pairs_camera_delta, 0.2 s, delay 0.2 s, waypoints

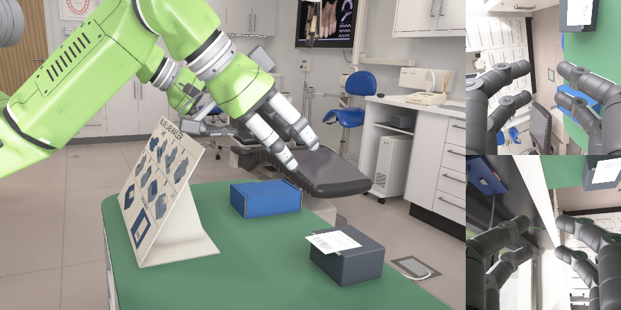R 83 -9 504, 66 66 36, -23 -27 93, 25, tips 19 -20 147, 18 20 147, -18 20 147, -18 -20 147. L 5 -71 755, 79 48 37, -55 83 9, 25, tips 18 21 146, 18 -21 146, -18 -21 147, -18 21 146. Base. Camera 1216, 3 -96 -27

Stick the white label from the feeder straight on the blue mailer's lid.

R: position x=+0 y=+0 z=+0 rotation rx=+0.0 ry=+0.0 rz=+0.1 grip=-1 thumb thumb_x=+0 thumb_y=+0 thumb_z=+0 index index_x=+0 index_y=+0 index_z=+0 middle middle_x=+0 middle_y=+0 middle_z=+0 ring ring_x=+0 ring_y=-1 ring_z=+0 | L: position x=+21 y=+116 z=-18 rotation rx=+1.5 ry=-0.5 rz=-5.5 grip=+1 index index_x=+0 index_y=+0 index_z=+1 middle middle_x=+0 middle_y=+0 middle_z=+0 ring ring_x=+0 ring_y=+0 ring_z=+1 | base forward=+0 left=-1 turn_left=+0.0
